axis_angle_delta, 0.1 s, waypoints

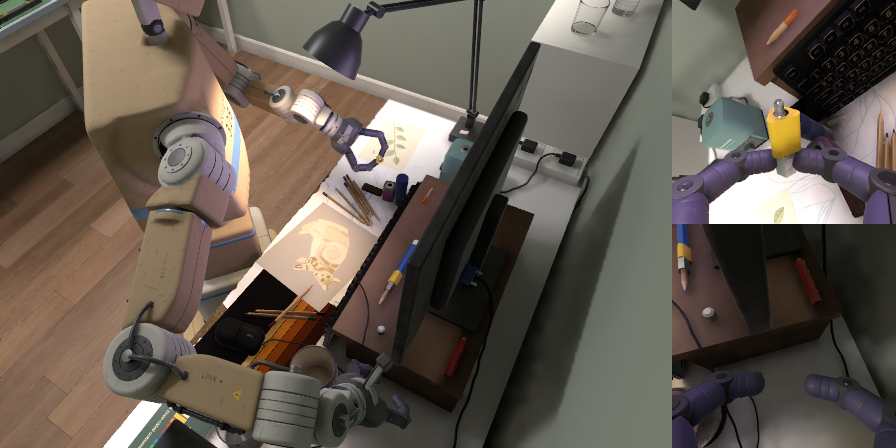R 228 -618 208, 57 23 -79, 38 -92 0, 28, tips 0 -22 130, 0 22 130. L 452 -54 151, 68 -44 -59, -73 -29 -62, 9, tips 0 14 130, 0 -12 131. Base. Camera 79 -846 1020, 18 58 -79, 94 -33 -3

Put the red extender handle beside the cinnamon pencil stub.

right position: 2.4 -2.4 -1.4; rotation: 0.17 -0.72 0.67 6.0; gripper: 2.8; thumb: 0.0 0.0 0.0; index: 0.0 -0.1 0.0
left position: 0.0 0.0 0.0; rotation: 0.43 0.78 -0.46 0.6; gripper: 0.0; thumb: 0.0 -2.2 -1.6; index: 0.0 3.4 -3.3
base: 0.0 0.0 0.0
